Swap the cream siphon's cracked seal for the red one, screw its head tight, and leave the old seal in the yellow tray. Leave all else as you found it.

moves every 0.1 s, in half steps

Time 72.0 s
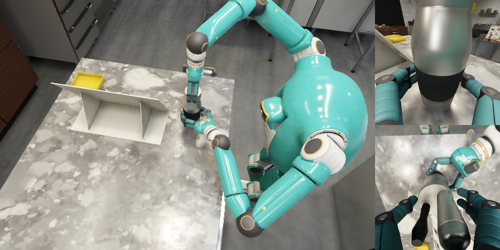C555 R511694431499600499495499400078t500451645i512546646m488547646e566629482 L511729430454527585588500548071t500547645i512458647m488459646e558721309

R500500500502396500500t500501500
R500500498502396500500
R500500500500394502500e493514509
R502500500500396502500
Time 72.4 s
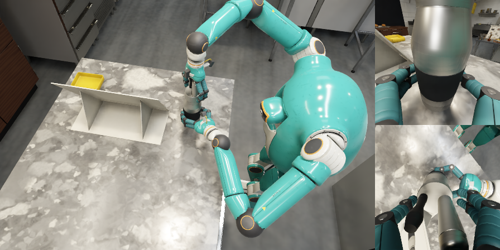C555 R511694431499600499567500426077t500452645i512546646m488547646e564633485 L511729430454527584588500548071t500547645i512458647m488459646e558721309

R502502500502394500500
R500502500502394500500
R500500500502396500500
R500500500500394502500
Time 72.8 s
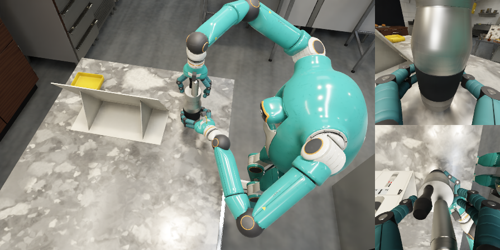C555 R511694431500600499600500497077t500452645i512546646m488547646e562638486 L511729430454527585588500548071t500547645i512458647m488459646e558721309

R500500498500394502500
R500500500502396500500
R500500500502394500500e496510501
R500502500502396502500
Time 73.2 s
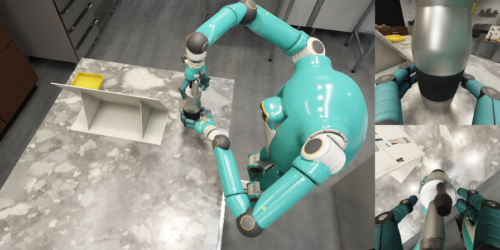C555 R511694431500600499573501569077t500452645i512546646m488547646e560641487 L511729430454527585588500548071t500547645i512458647m488459646e558721309

R500500500500394502500
R500500500500394500500
R500500500502394500500
R500500498502396502500
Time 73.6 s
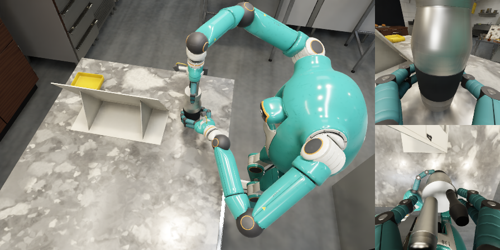C555 R511694431500600499501501600077t500452645i512546646m488547646e559645488 L511729430454527585588500548071t500547645i512459647m488459646e558721309

R500500500500396502500
R500500500502394500500
R500500500502394500500e498508500
R500500500500396502500
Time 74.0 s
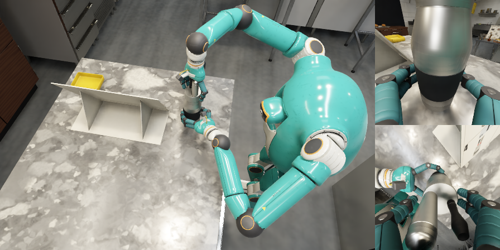C555 R511694431500600499429500571077t500452645i512546646m488547646e558648488 L511729430454527585588500548071t500547645i512459647m488459646e558721309

R500500500500396502500
R500500500502396500500
R500500500502394500500
R500500500502400500500
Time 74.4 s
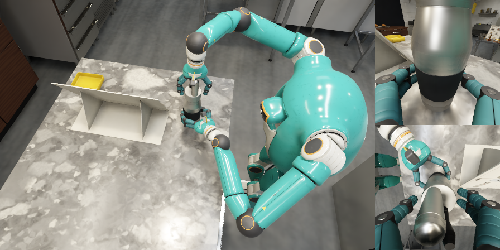C555 R511694431500600499400500509077t500452645i512546646m488547646e557651488 L511729430454527585588500548071t500547645i512459647m488459646e558721309

R502500498502418502500
R502500500500440502500
R500500500500468500500
hold
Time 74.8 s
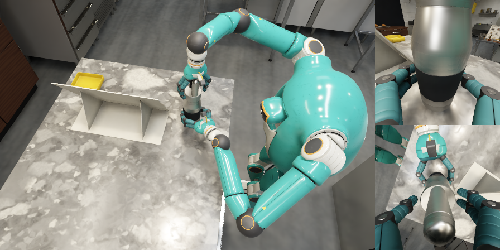C555 R511694431500600499407499463077t500452645i512546646m488547646e556652489 L511729430454527584588500548071t500547645i512458647m488459646e558721309

hold
hold
R500506500t500504500i500495500m500496500
R500512500t500505500m500495500
R500512500i500495500m500495500
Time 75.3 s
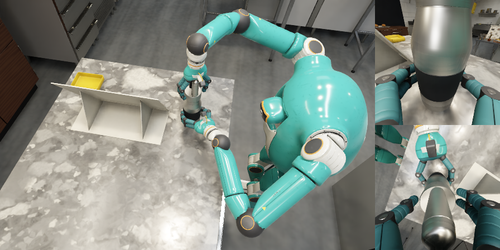C555 R511696431500600499407499463072t500454645i512543646m488544646e556653489 L511729430454527585588500548071t500547645i512459647m488459646e558721309

R500508502t500505500i500495500m500495500
Rt500505500i500495500m500495500
Rt500505500i500495500m500495500
Rt500500501i500495500m500499500
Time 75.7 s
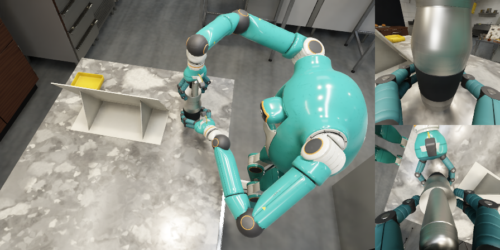C555 R511697431499600499407499463064t500459645i512539646m488540647e556653489 L511729430454527584588500548071t500547645i512458647m488459646e558721309

R500500498500504500500i500499500
R500500500500522500500t500513498i500491499m500490499
R502500500500546500500t500528494i500482497m500480497
R502500500498574498500t500537488i500473493m500471493e506486501
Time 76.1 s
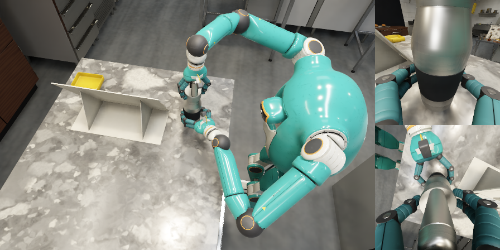C555 R511697431499600499402499480060t500461645i512537646m488540646e556653489 L511729430454527585588500548071t500547645i512459647m488459646e558721309

R500500500498596498500t500534489i500472493
R502500502498606498500t500535489i500470493m500468493
R502500500498608498500
R502500500498608498500t500534489
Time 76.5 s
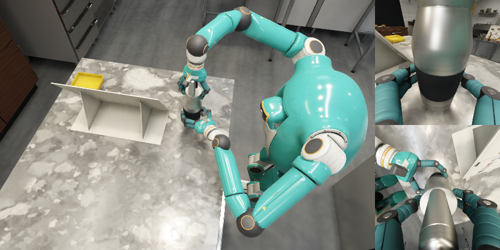C555 R510697431499600499415499553058t500463645i512537646m488540646e557650489 L511729430454527585588501548071t500547645i512459647m488459646e558721309

R504500501498608498500
R504500501498608498500
R504500499497606496500
R504500497494606497500
